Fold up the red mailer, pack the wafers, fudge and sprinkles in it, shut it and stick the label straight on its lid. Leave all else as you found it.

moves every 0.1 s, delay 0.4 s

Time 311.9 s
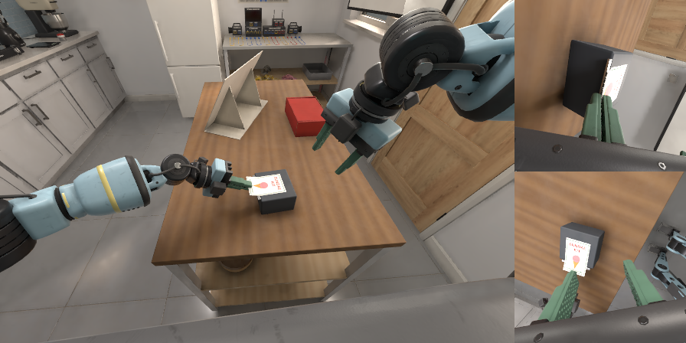C546 R537570325483597519558525423060e618521288 L494612343586548517547413510002e393570280 E493546

L496467499
L497469499
L498480500
hold
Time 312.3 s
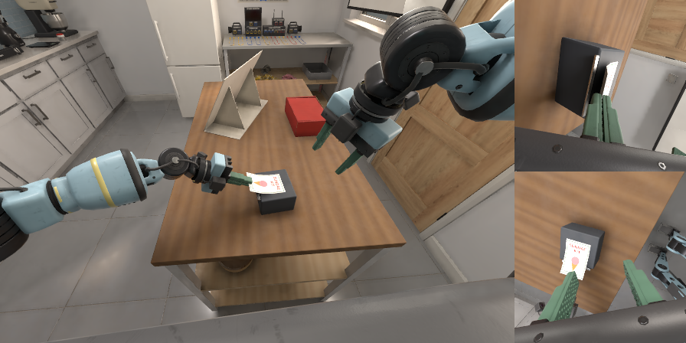C546 R537570325483597519558525423060e618521287 L494608342585549517548413510000e392564281 E493546

hold
hold
L488491499498492505500
L476482499496484509500
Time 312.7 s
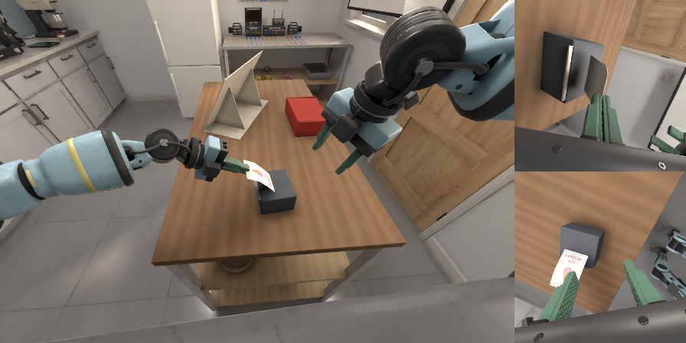C546 R537570325483597519558525423060e618521288 L492594342585550517549413510000e389557281 E493546

L471476498495481510500
L471479496495481510500e494433487
L473479497495480510500e502433486
L476481498494480510500e507440485
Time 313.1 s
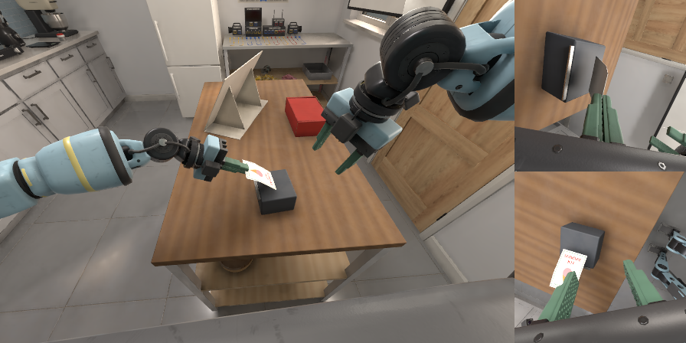C546 R537570325483597519558525423060e618521288 L492594342584551518550414512000e388553280 E493546

L482482499495480508500e511451488
L487487499497479506500e510469492
L493491500498478503500e510481497
L498493500498477501500
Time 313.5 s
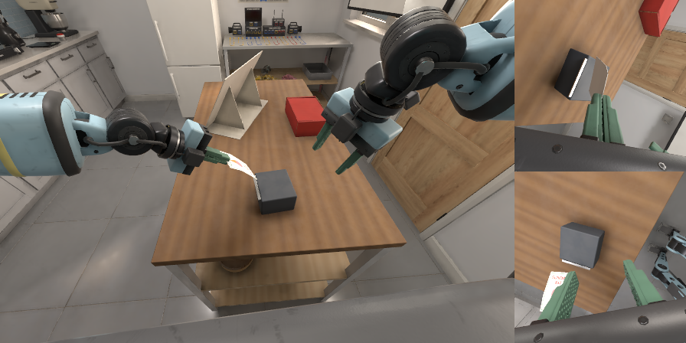C546 R537570325483597519558525423060e618521288 L478583341565566538556425535000e384524274 E493546

L502489501500477500500
L503496500500477500500
L504498501500477500500
L504501500500477500500
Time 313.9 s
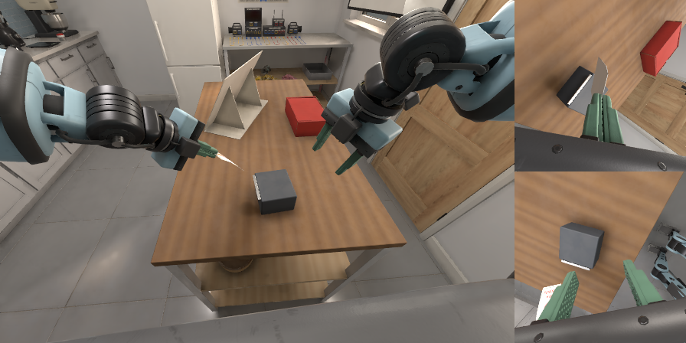C546 R537570324484597518558524422060e618521288 L472577340544573552548432556000e389509270 E493546

L504503500502478500500e526494513
L504505500505479500500e529496514
L503507500508480500500e529500515
L503509500510480501500e531504517
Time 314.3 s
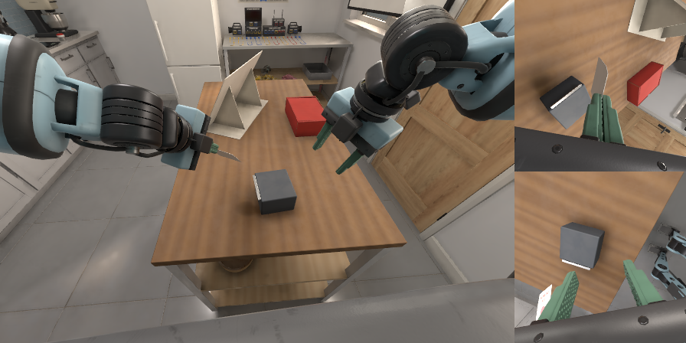C546 R537569325483597519558525423060e618521287 L473574340524573564526432568000e396505273 E493546

L503507500511480501500e537505517
L503510500511480501500e539508517
L502511500512481501500
L502513499510482501500
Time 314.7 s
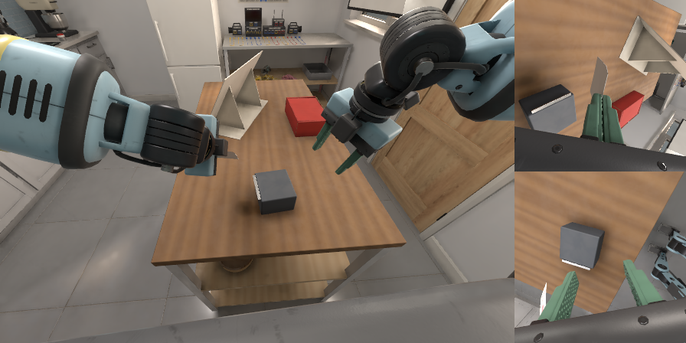C546 R537570325483597519558525423060e618521288 L474576340502568573504427568000e407505280 E493546

L502505499507489501500
L500502499
L499500499500499500500
hold
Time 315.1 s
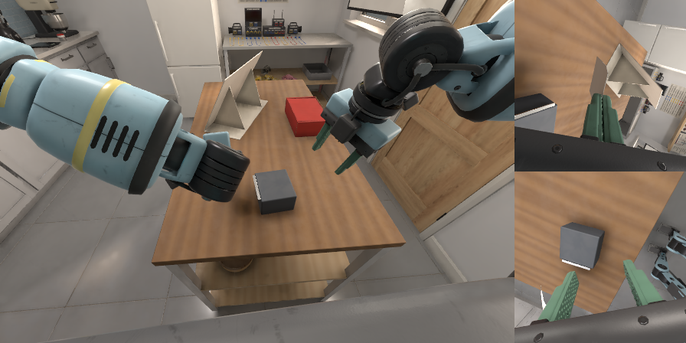C546 R537570325484597518558525423060e618521288 L475581341478555581487416553000e424509288 E493546

hold
hold
B500499501
B499498502
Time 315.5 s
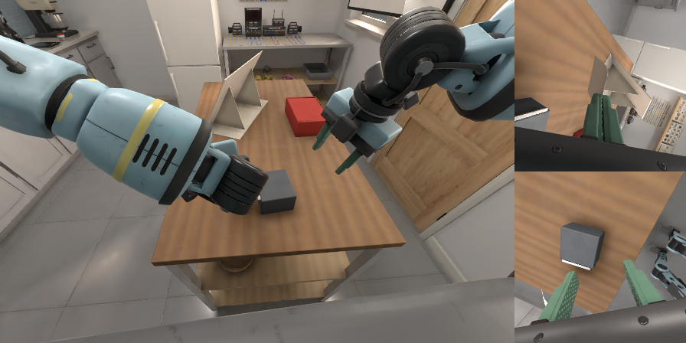C546 R537570325483597519558525423060e618521288 L476582340469550581482413546000e430511290 E493546

B498496504
B497494505
B497493506
B496491508
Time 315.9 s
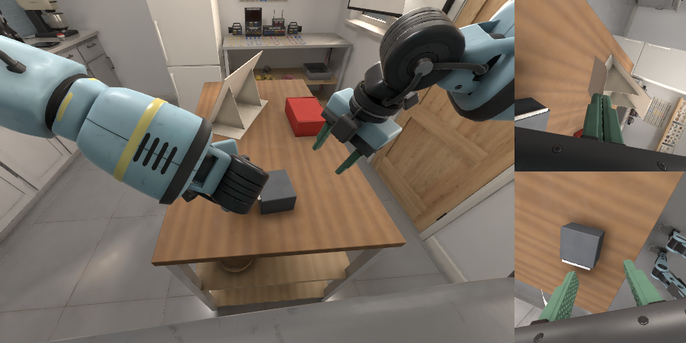C546 R537570325483597519558525423060e618521288 L476582340469550581482413547000e430511290 E493546

B495489510
B495488511
B494487512
B493485514
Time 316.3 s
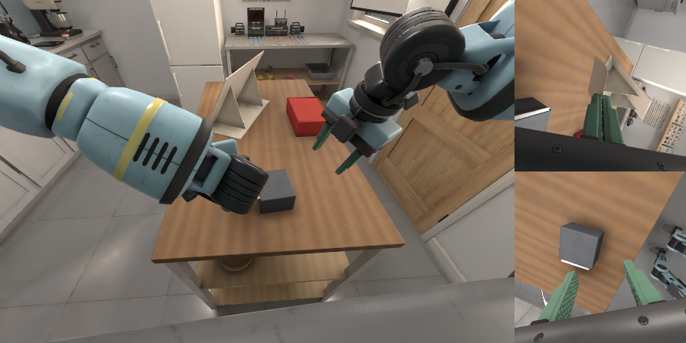C546 R537570325483597519558525423060e618521288 L476582340469550581482413547000e430511290 E493546

B493483516
B492482517
B491480518
B491479519
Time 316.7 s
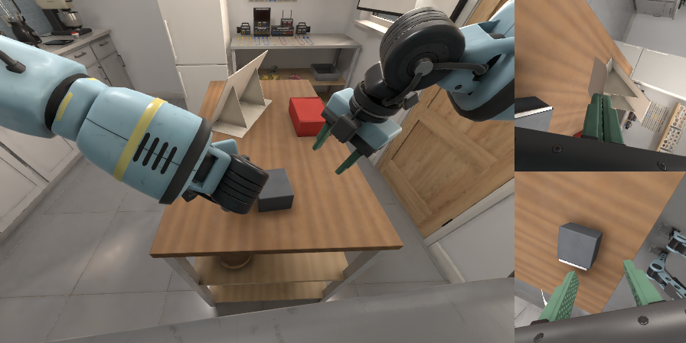C546 R537570325483597519558525423060e618521288 L476582340469550581482413547000e430511290 E493546

B491478520
B490476522
B489475523
B488474524
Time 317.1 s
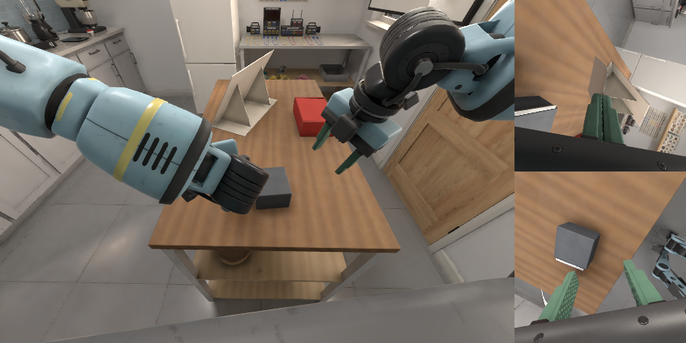C546 R537570325483597519558525423060e619521288 L476582340469550581482413547000e430511290 E493546

B488472525
B488471527
B487470528
B487469529
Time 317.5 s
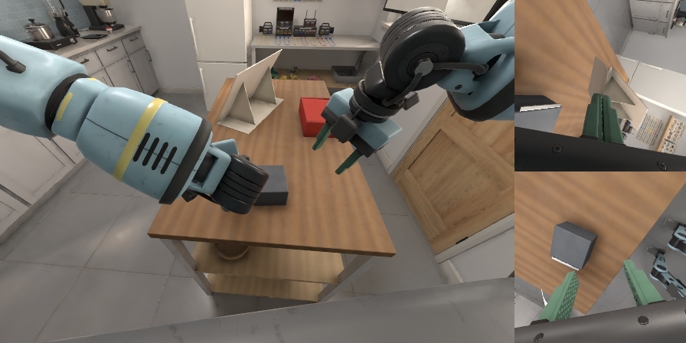C546 R537570325483597519558525423060e618521287 L476582340469550581482413547000e430511290 E493546

B486468529
B486467530
B485465531
B485464532
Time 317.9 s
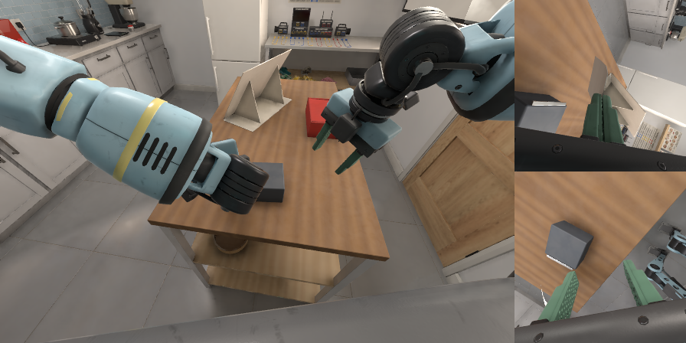C546 R537570325483597519558525423060e619521288 L476582340469550581482413547000e431511288 E493546

B485464533
B485464534
B484463534
B484462535
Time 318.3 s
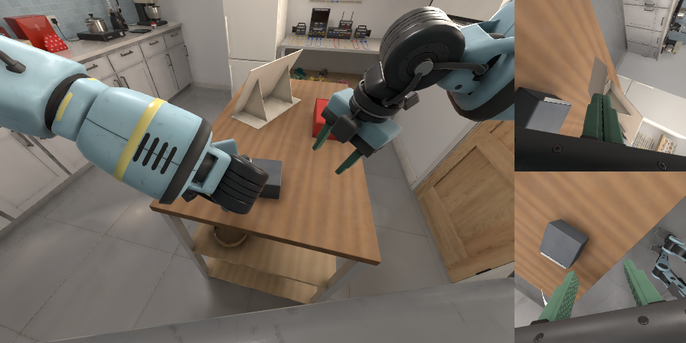C546 R537570325484597519558525423060e619521288 L476582340469550581482413547000e430511290 E493546

B484461535
B484460536
B483460536
B483460537
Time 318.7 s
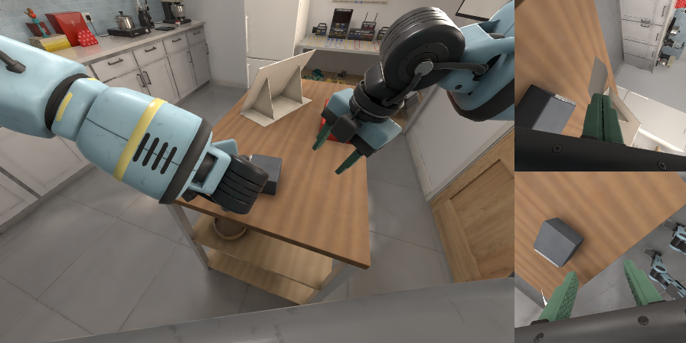C546 R537570325484597519558525423060e619521288 L476582340469550581482413547000e430511290 E493546

B483460537
B483459537
B483459537
B483459538
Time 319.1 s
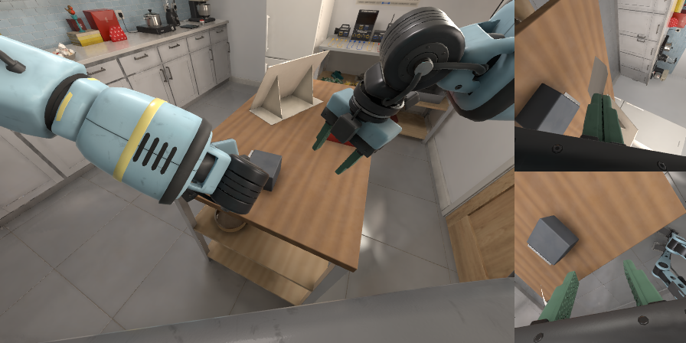C546 R537570325483597519558525423060e618521288 L476582340469550581482413547000e429511290 E493546

B483459538
B483459538
B483459537
B483458537
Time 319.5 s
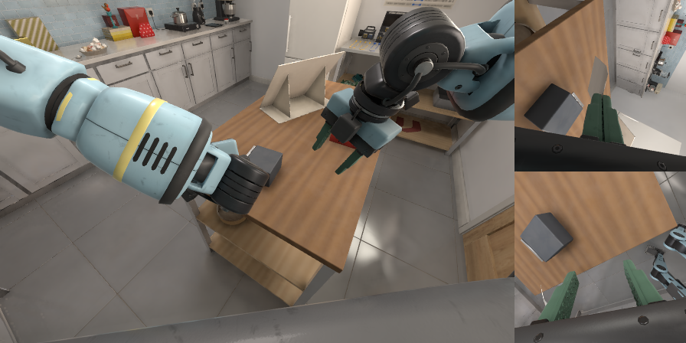C546 R537570325483597519558525423060e618521288 L476582340469550581482413547000e430511290 E493546

B483459537
B483459537
B483460537
B483460537
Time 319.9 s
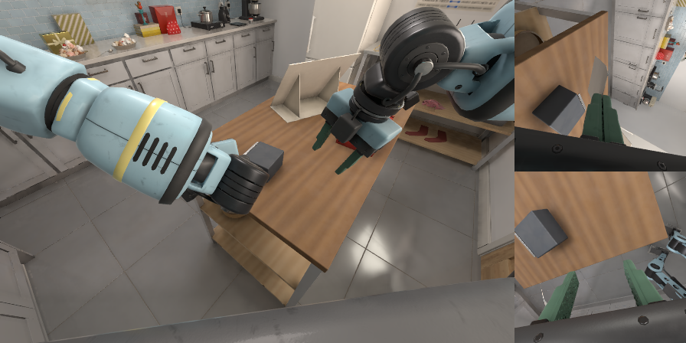C546 R537570325483597519558525423060e620521289 L476582340469550581482413547000e431511288 E493546

B483461536
B484461535
B484461535
B484462535
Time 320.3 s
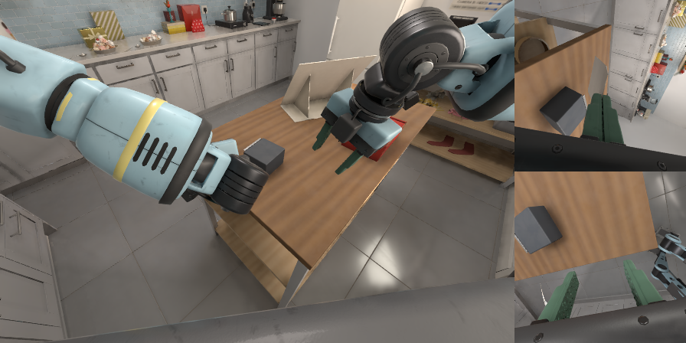C546 R537570325483597519558525423060e618521288 L476582340469550581482413547000e430511290 E493546

B485463534
B485464533
B485465532
B485466531
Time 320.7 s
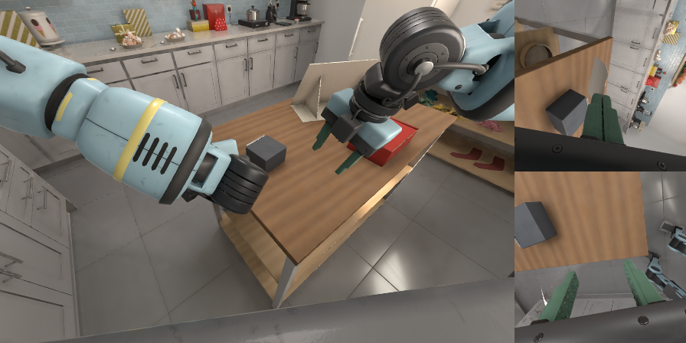C546 R537570325483597519558525423060e620521289 L476582340469550581482413547000e431511288 E493546

B486466531
B486467530
B486468529
B487470528
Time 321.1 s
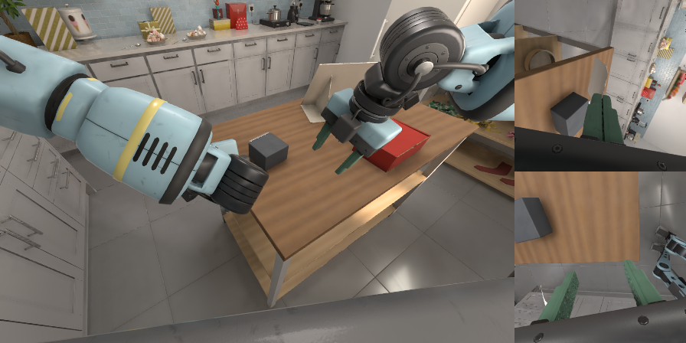C546 R537570325483597519558525423060e618521288 L476582340469550581482413547000e430511290 E493546

B488471527
B488472526
B488473525
B489474523
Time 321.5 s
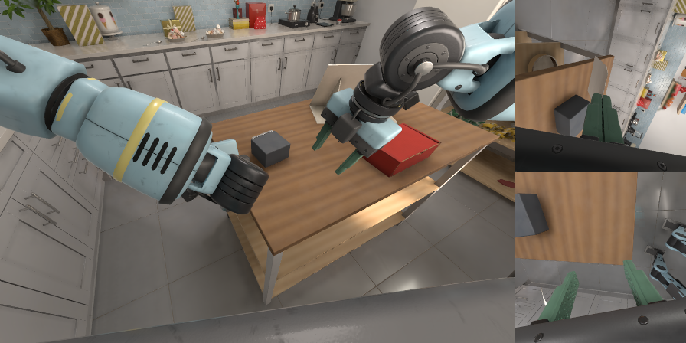C546 R537570325483597519558525423060e619521288 L476582340469550581482413547000e430511288 E493546

B490475522
B490477521
B490479520
B491480518
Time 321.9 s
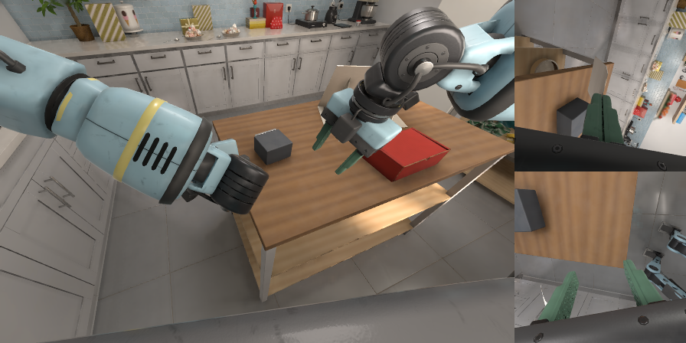C546 R537570325483597519558525423060e618521288 L476582340469550581482413547000e430511290 E493546

B492481517
B493483516
L500501501 B493485515
B494486513
